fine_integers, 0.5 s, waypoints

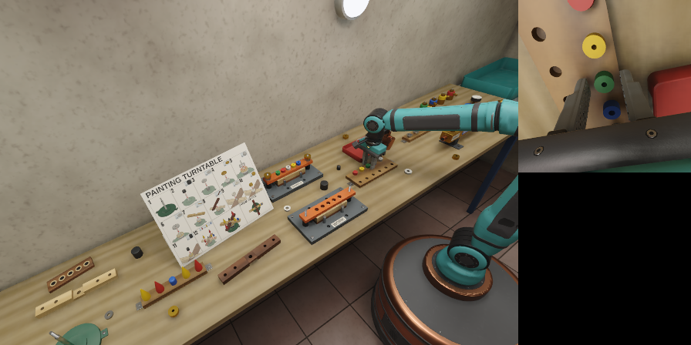R 217 447 33, 0 0 -100, 61 79 0, 35. Base. Camera -840 478 840, 69 34 -64, 36 -93 -11
21739,44661,3332,10134,29725,21,3491,0,0,0

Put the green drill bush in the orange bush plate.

21709,44686,3145,10136,29729,12,0,-3,1,-1
